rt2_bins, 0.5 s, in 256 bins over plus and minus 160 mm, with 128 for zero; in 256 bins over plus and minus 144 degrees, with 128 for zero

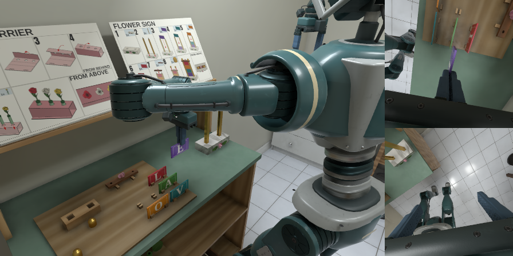R 355 -219 465, 0 0 -100, 0 -100 0, 110. L 376 312 182, 0 0 -100, 93 36 0, 3. Base. Camera -320 621 639, 79 -40 -47, -45 -89 1

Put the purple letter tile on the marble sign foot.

0 128 128 128 128 128 128 0 175 56 169 128 128 128 255 128 128 128
